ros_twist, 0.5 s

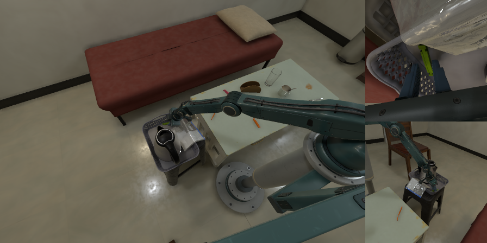R 544 346 77, 33 29 -90, -92 32 -23, 22. Camera 79 472 947, 43 -21 -88, -43 -90 0

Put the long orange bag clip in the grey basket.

twist: {linear: {x: -0.012, y: -0.062, z: 0.119}, angular: {x: -0.23, y: -0.02, z: 0.18}}
gripper: {position: 0.022}
